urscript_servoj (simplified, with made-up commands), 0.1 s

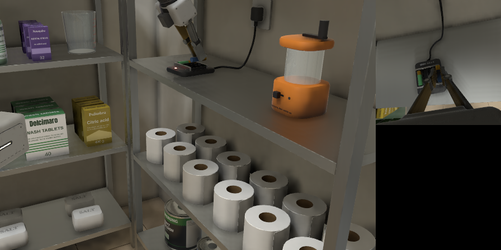R joints -66 48 71 -15 31 -153, 366 693 64, 33 41 -85, 76 -65 -3, 13. Camera 643 -407 280, -25 90 -36, 96 27 1
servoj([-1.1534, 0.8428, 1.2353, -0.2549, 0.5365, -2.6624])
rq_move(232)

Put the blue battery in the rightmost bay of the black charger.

servoj([-1.1631, 0.8513, 1.2260, -0.2458, 0.5320, -2.6692])
rq_move(240)
